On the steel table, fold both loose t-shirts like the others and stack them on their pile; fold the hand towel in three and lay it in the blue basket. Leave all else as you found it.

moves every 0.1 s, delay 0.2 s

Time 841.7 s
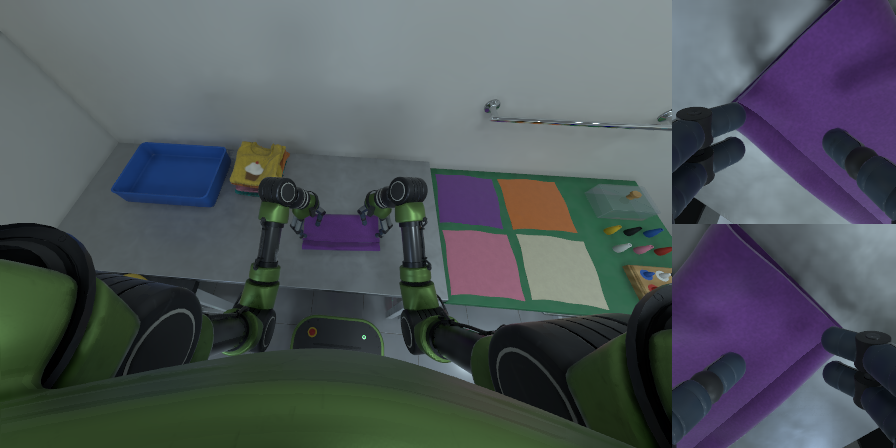C561 R528681342496599487578494437046t500468645i512530646m488531646e549656258 L474681342503599487582505557046t500532645i512469647m488469646e442657261 E505562

R501499493507478505500 L500499495507519495500
R501499493507478505500 L500500496507519495500
R500499494507479505500 L501499497506519495500
R500499495506480505500 L501499497506517495500
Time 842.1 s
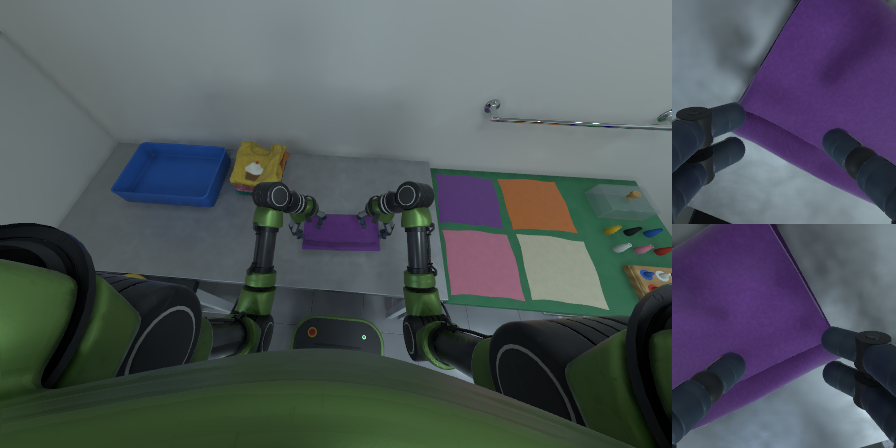C561 R528681339493600494591504459046t500468645i512530646m488531646e550656255 L474681341507600494593496537046t500532645i512469647m488469646e441657258 E505562

R500500495505483504500 L501499498505515496500
R501500496504486503500 L501500498504512497500
R501500497503491502500 L501500499503508498500
R500499498502494502500 L501500499502505499500
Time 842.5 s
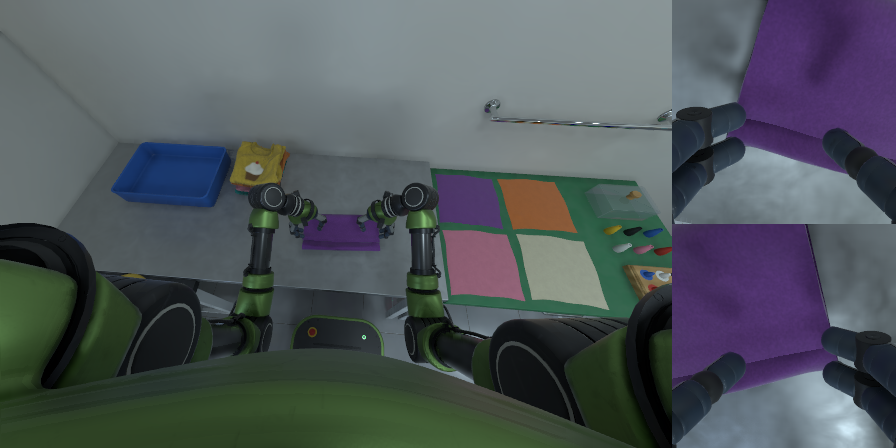C561 R528681338489599499597511480046t500468645i512530646m488531646e550656254 L474681340511599499598489518046t500532645i512469647m488469646e441657258 E505562

hold
hold
L500499499
hold
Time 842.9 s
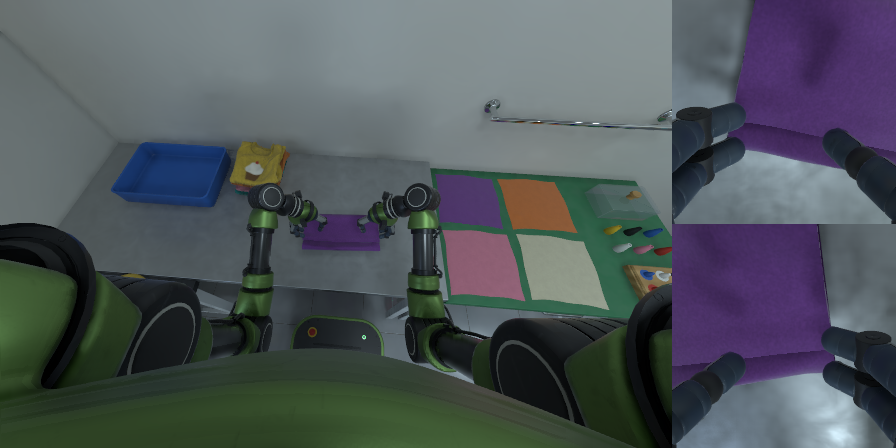C561 R528681338487599501598513486046t500468645i512530646m488531646e550656254 L474681340512599500598488514046t500532645i512469647m488469646e441657258 E505562

hold
R500501499 L500501499
R501503499 L500503499500501500500
R501507499500499499500 L499507499
R501510499 L499510499
R501513499 L499513500500501501500
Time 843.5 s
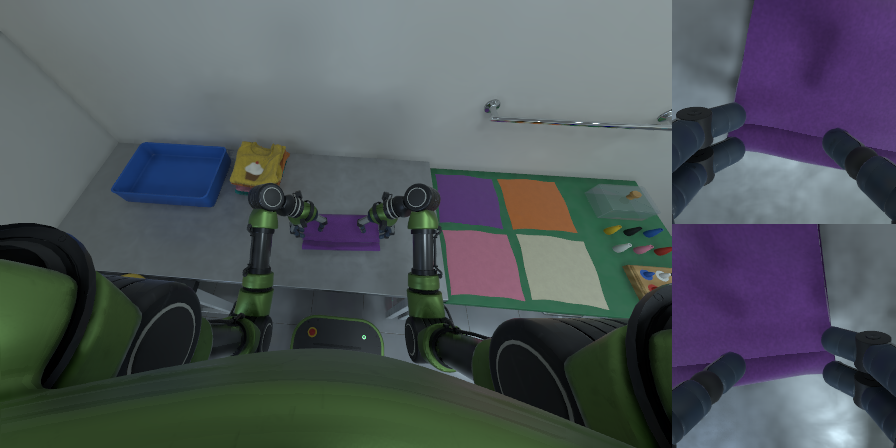C561 R528682338488599500598512486046t500468645i512530646m488531646e550656254 L474682340512599499598488513046t500532645i512469647m488469646e441657257 E505562

R501515499 L499515499
R501516499500499499500 L499516499500502501500
R501516499 L498516499
R501515499 L498515500
